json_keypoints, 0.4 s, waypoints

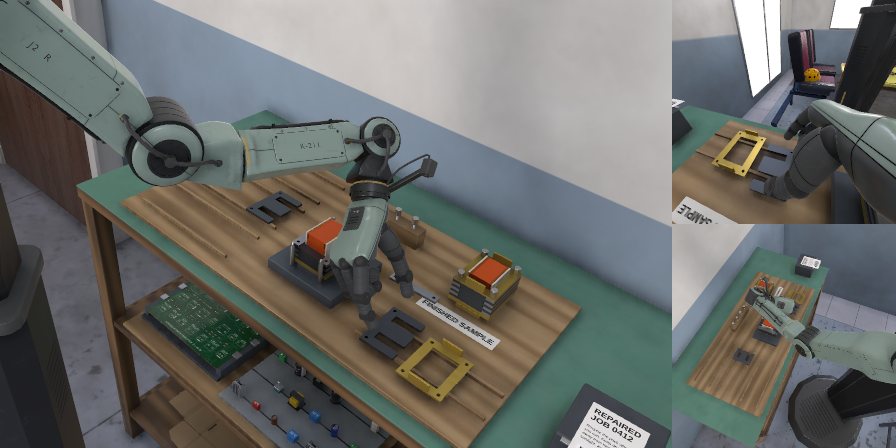R 49 -574 73, -42 -38 -83, -67 74 0, 51, tips 20 8 149, 20 104 150, 8 52 90, -13 48 80. Base. Camera -632 -324 744, 79 -18 -59, -16 -98 9
{"arm": {"points": [98.8, -528.3, 171.8, 72.2, -599.9, 72.8, 25.0, -547.6, 72.7], "thumb": [19.6, 8.4, 148.6], "index": [19.5, 103.7, 149.9], "middle": [8.0, 52.2, 90.0], "ring": [-13.3, 48.3, 79.6]}, "base": [0.0, 0.0, 0.000]}

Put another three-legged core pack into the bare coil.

{"arm": {"points": [98.4, -526.7, 138.0, 72.8, -599.4, 39.6, 24.9, -547.9, 39.1], "thumb": [19.5, 8.1, 148.6], "index": [19.5, 103.7, 150.1], "middle": [8.0, 52.2, 90.1], "ring": [-13.2, 48.3, 79.7]}}
